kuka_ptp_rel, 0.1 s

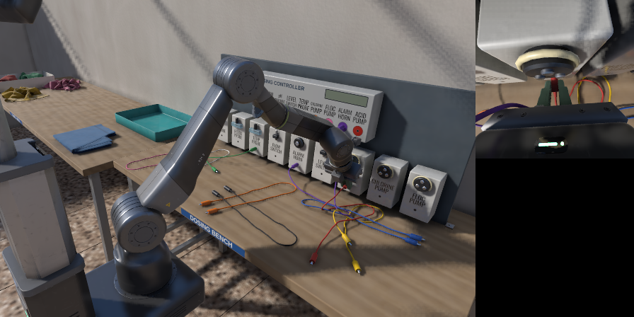R joints 18 47 66 17 36 -28, 720 -235 64, 55 0 -84, 0 -100 0, 13. Torso joints 395. Base. Camera -240 -637 615, 65 63 -43, 70 -71 1

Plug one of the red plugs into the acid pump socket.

PTP_REL {A1 0.12, A2 -0.17, A3 0.27, A4 0.49, A5 -0.07, A6 -0.51}
GRIP(30.5)
SET_base({forward 0.4, left -0.1, turn_left 0.03})
